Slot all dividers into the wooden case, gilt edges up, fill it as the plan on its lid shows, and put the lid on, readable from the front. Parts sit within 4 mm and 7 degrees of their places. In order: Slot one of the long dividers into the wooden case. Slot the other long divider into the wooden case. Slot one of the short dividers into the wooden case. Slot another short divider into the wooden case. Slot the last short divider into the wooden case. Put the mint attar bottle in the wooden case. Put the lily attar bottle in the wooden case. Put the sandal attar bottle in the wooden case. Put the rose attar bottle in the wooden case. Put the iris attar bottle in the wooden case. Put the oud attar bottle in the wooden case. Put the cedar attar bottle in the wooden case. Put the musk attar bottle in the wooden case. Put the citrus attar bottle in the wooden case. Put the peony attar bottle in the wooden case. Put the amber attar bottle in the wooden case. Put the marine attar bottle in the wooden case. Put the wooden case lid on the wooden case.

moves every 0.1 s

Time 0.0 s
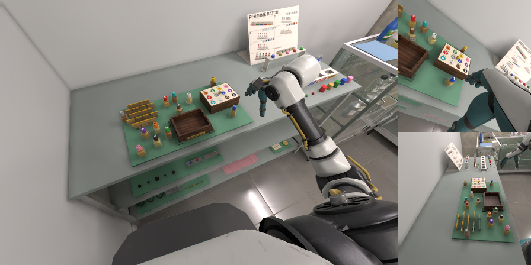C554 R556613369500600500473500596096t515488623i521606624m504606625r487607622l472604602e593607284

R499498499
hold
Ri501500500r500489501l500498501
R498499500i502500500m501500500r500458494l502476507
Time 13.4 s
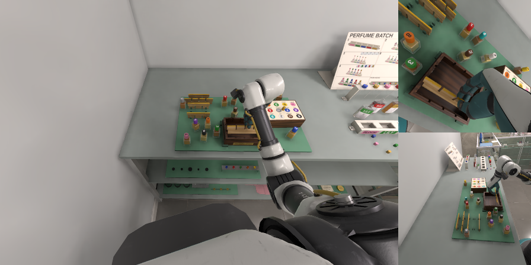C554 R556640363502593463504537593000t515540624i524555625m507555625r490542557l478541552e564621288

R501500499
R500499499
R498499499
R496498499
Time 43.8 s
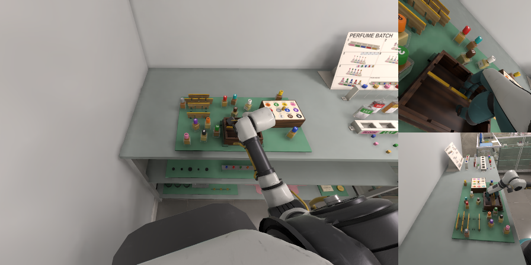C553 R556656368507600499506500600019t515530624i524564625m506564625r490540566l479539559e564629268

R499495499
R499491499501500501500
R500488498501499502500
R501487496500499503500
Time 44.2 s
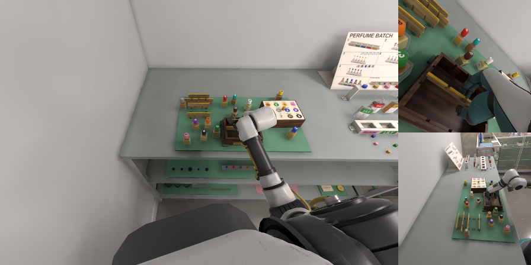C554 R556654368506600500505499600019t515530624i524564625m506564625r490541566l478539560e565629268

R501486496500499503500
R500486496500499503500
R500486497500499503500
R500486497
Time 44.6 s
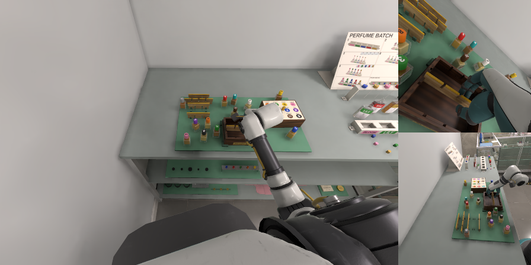C553 R556649367502600500504500600019t515530624i524564625m506564625r490541566l478539560e571627268

R500490498500500501500
R499495499
hold
hold
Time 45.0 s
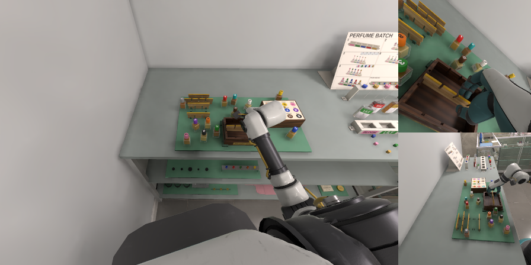C553 R557647367501600500504500600019t515530624i524564625m506564625r490541566l478539560e572626269

hold
hold
R499499500
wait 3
Rt500504500i500496500m500495500
hold
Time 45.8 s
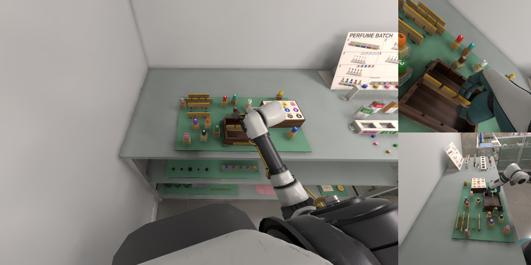C553 R557647367501600500504500600018t515530624i524563625m506563625r490541566l478539560e572626269

Rt500504500i500496500m500495500
Rt500504500i500496500m500495500
Rt500504500i500496500m500495500
Rt500504500i500496500m500494500
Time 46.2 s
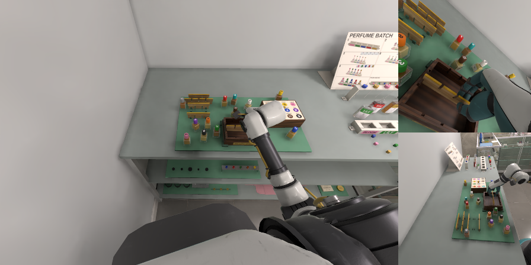C553 R557647367501600500504500600006t515536624i524558625m506556626r490541566l478539560e572626269

Rt500504500i500495500m500494500
Rt500502500i500495500m500498499
Rt500499500i500495500m500500499
Rt501505498i499499499m499496498l501501499
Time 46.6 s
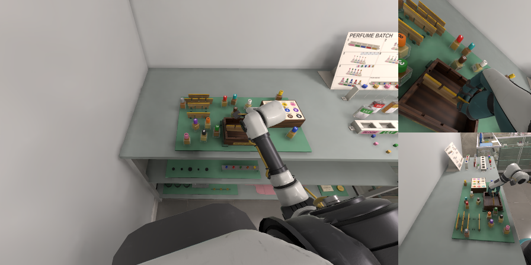C553 R557647367501600500504500600002t515536625i524553626m507553626r490541566l478539560e572626269

Rt501509497i499499498m499495498r500500497l501501498
Rl501500497
Ri500497499r500500497l500500497
R499498500t500507498r500500497
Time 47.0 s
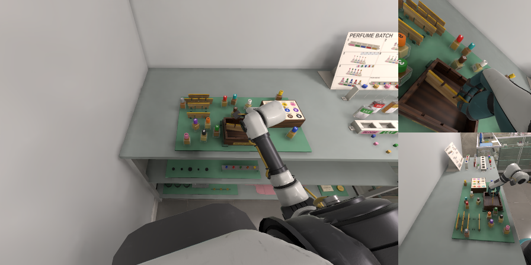C553 R557647367501600500504500600000t515538624i524555625m506552625r490540563l479539557e572626269

Ri499496499r500500497l500500498
Rr500500497l501501498
hold
Rr500501498l500501498
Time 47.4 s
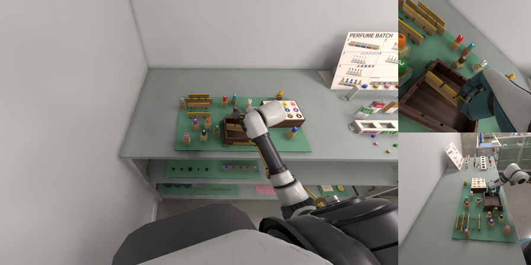C553 R557647367501600500504500600000t515538624i523554625m506552625r490540559l479540554e572626269

R499497499
R499495499
R499494496501500500500r500501499l500501499
R499495493502499500500
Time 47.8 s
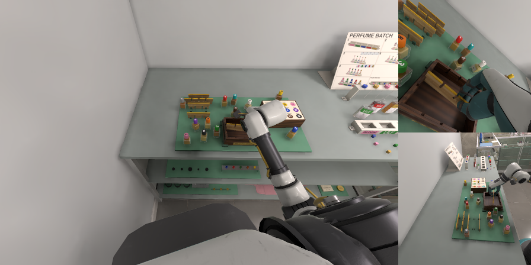C554 R557646366501600501504499600000t515538624i523554625m506552625r490541558l478541553e573626269

R499497491503499500500
R498498491503499500500
R498498492
hold
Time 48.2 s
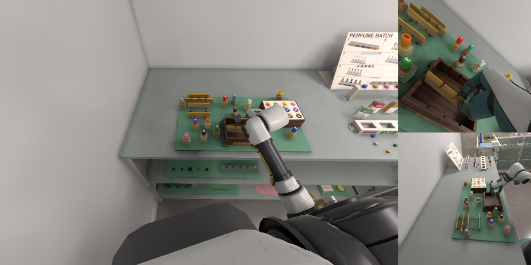C553 R556645363501600504502496600000t515538624i523554625m506552625r490542558l478542552e575626265

hold
hold
R499499501501497500500
R499499501501493500500
R499499501501492500500
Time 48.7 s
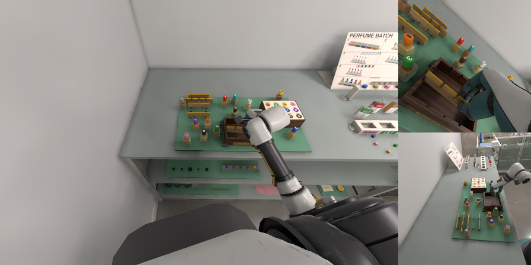C553 R556646363501600505498495600000t515538624i523554625m506552625r490542558l478542552e577625264

R499498501501492500500
hold
R499499500500498500500
hold
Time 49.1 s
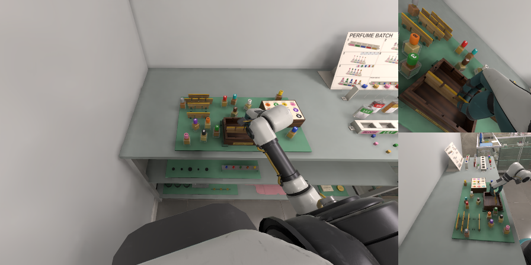C553 R556646364500600506491494599000t515538624i523554625m506552625r490542558l478542552e580624264

hold
Rt499507498
R498499499
R498501499
R498503499499500499500
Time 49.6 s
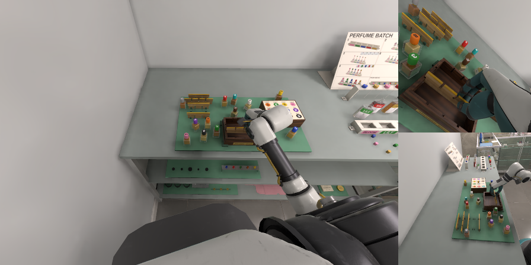C553 R556646364500600505491495599000t515538624i523554625m506552625r490542558l478542552e580624264

R499504500
R499503501
R499501502
hold
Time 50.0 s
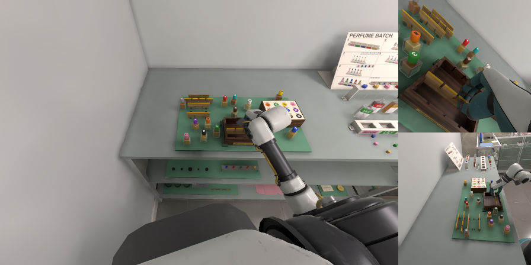C553 R556647364501600505491495600000t514538624i523554625m506552625r490542558l478542552e579625264

R500500499
R500500497
R499499495
R498500496
